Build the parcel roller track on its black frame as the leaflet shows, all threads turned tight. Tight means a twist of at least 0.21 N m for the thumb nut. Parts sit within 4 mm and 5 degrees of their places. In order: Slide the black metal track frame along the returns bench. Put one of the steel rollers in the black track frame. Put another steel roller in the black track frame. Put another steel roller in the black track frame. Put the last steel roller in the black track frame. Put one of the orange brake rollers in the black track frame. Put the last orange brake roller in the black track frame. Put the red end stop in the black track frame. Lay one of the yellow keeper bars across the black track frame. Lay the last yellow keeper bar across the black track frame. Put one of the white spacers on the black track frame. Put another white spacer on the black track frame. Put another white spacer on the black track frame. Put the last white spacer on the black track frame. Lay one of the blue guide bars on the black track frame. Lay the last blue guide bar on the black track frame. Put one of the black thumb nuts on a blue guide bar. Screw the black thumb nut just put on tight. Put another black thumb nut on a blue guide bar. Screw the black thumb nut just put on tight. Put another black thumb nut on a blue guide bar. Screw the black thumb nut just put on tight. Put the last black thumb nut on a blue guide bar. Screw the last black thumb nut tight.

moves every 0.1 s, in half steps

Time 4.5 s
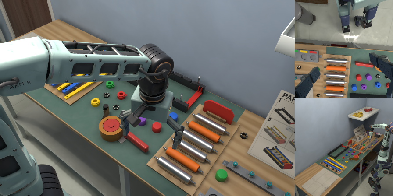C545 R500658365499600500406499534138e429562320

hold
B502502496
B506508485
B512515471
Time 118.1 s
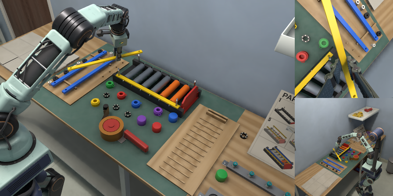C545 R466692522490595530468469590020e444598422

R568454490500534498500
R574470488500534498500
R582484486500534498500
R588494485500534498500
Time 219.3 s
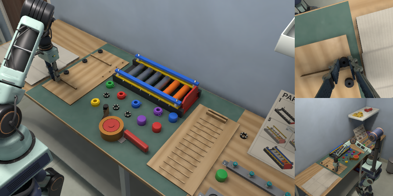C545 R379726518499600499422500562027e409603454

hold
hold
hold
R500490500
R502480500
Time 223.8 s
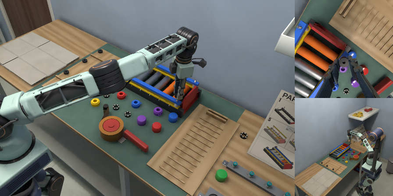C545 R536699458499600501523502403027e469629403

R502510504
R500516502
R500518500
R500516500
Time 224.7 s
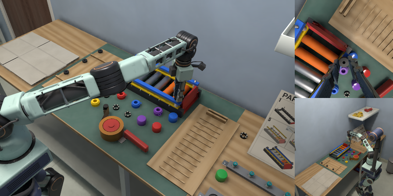C545 R536703459499600501523501403027e469630403

R500512500500508500500
R500510500500548500500
R500504500500592500500e498498494
R500504500500614500500
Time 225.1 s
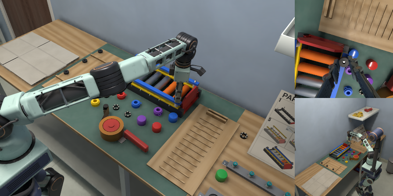C545 R536704459499600502476501403027e469630402

R500504500500616500500
R500504500500614500500
R500504500500616500500
R500502500500618500500e500496502
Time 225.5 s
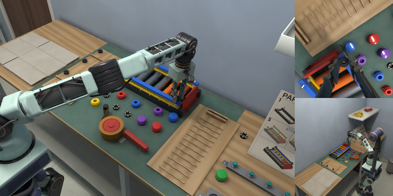C545 R536704458499600501410500456027e468628403

R500502500500618500500
R500502500500616500500
R500502500500616500500
R500502502500616500500
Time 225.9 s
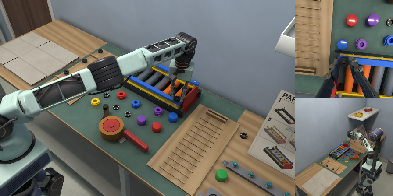C545 R536704458499600501409499541027e468626404

R500502502500618500500e498496508
R500502502500618500500
R500502502500618500500
R500502502500616500500
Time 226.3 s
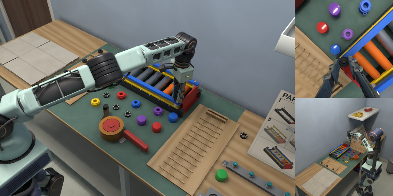C545 R536704459499600501474499596027e467625406

R500500502500616500500
R502500502500616500500e498500506
R502500502500618500500
R502500502500614500500
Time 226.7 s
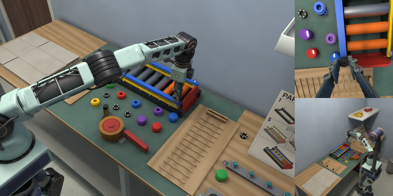C545 R536705459499600501557500582027e466624407

R502500502500614500500
R502500502502618500500
R502500502500616500500
R502500502500616500500
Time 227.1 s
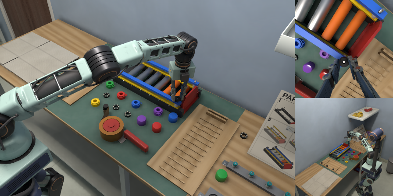C545 R536705459498600501600501509027e464622410

R502500502500616500500e496498504
R502498502500618500500
R502498502500608500513
R502498502500566500500
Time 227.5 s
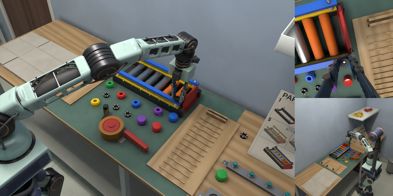C545 R536704459499600501575502434034e463621412

R500500498500524500500
hold
hold
R500500500
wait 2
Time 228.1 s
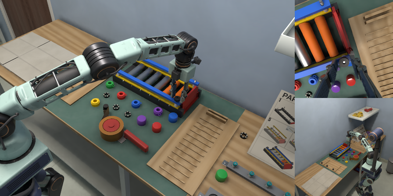C545 R536705459499600501572502431040e463621412

R498500498500452500500
R496500498500404500500
R498498498500384500500
R500498498500384500500e508508486
